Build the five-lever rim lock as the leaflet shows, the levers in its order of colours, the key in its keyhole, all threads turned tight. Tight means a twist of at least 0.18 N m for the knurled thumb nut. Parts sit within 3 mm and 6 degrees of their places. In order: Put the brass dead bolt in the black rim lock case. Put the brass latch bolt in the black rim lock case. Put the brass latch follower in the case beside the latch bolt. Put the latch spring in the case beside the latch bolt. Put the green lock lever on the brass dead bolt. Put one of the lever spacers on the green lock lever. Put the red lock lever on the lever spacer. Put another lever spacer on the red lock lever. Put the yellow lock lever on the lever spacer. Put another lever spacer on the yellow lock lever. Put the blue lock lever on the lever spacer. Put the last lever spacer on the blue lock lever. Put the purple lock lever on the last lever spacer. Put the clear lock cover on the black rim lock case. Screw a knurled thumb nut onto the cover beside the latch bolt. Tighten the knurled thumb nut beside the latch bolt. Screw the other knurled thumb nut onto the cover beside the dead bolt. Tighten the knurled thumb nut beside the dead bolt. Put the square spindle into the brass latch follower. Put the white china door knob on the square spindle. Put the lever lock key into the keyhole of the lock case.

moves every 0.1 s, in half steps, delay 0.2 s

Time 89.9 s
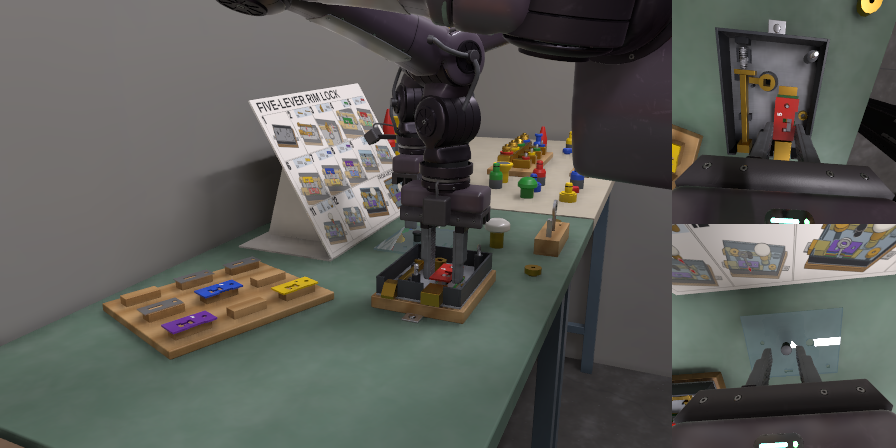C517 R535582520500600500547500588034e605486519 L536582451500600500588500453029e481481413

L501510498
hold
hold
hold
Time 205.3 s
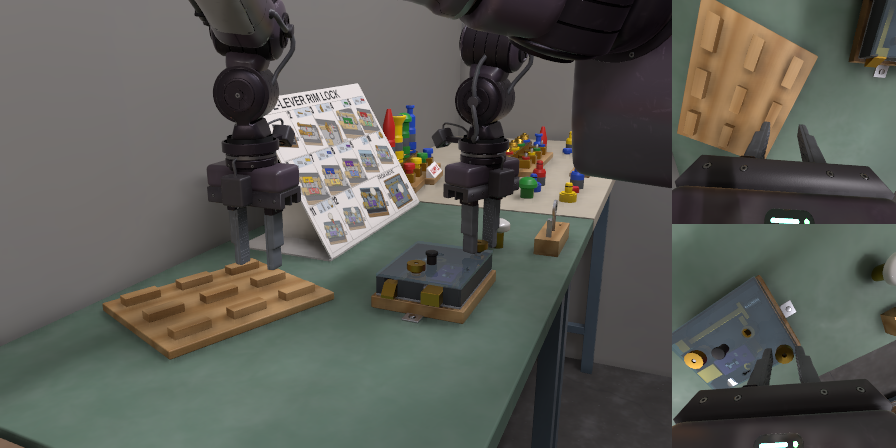C517 R552577469501600501573499568032e596462507 L474571440501600500588500452039e474477370

R503498499498384499500
R503498499499384502500e492472476
R503500499499384502500
R502500501500384500500
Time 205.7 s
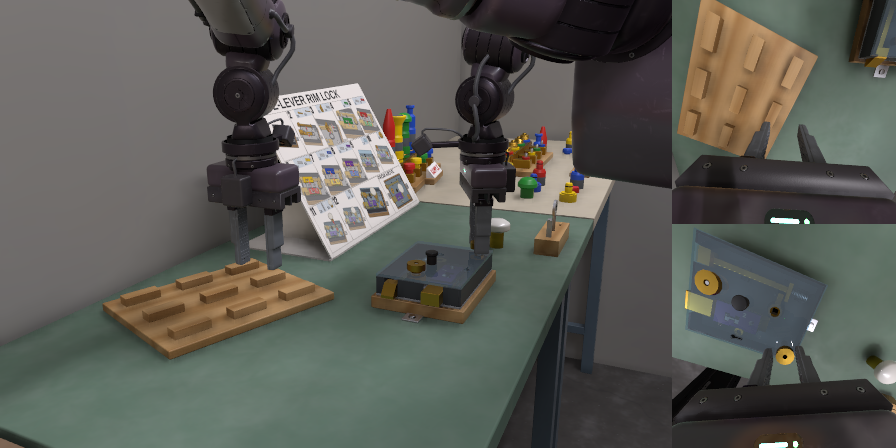C517 R552577469500600501494499600032e595456503 L474571440501600500588500452039e474477370

R502498501500384500500e490474468
R503498499500384500500
R503498499500384500500
R503500499500384500500e497494492
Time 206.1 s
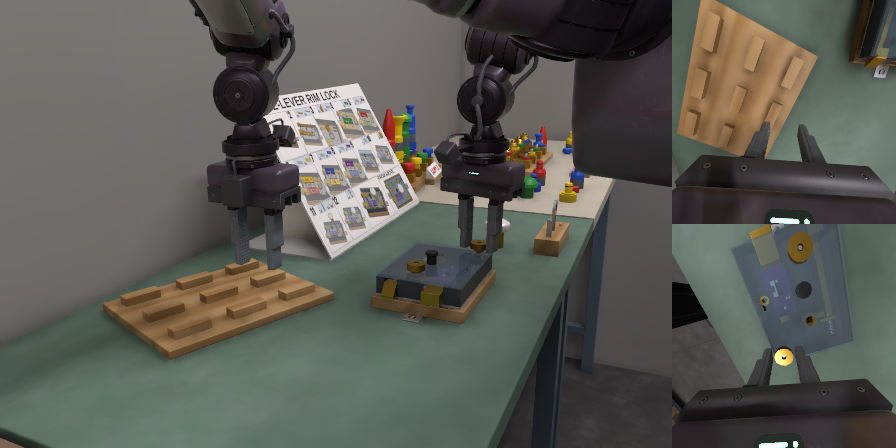C517 R552577469499600500418499558032e593449496 L474571440501600500588499452039e474477370

R503500499500384500500e503506511
R504500500500384500500
R502498501500392500500
R503498499500432500500
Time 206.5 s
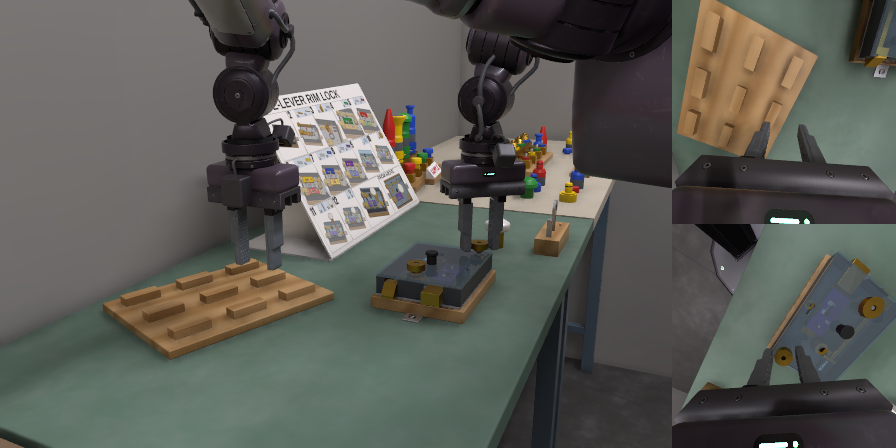C517 R552577468499600500404499473032e592447493 L474571440501600500588500452039e474477370

R503498499500476500468
hold
hold
hold
